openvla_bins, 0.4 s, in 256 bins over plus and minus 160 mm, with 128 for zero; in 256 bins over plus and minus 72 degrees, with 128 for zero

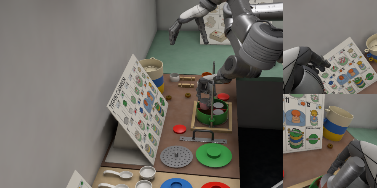R 266 28 1537, -13 88 45, -53 -45 72, 25, tips 14 21 134, 16 76 136, 7 48 72, -11 45 63. L 182 -204 1350, 7 85 53, 98 5 -21, 104, tips 9 10 133, 25 -112 135, 6 -113 135, -11 -113 131. Base. Camera 950, -7 -85 -53

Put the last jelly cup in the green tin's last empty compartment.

129 131 124 128 128 128 23 128 128 128 128 128 128 128 128 128 128 128 128 128 128 128 128 128 128 255 128 128 128 128 128 128 128 128 128 128 128 128 128 128 128
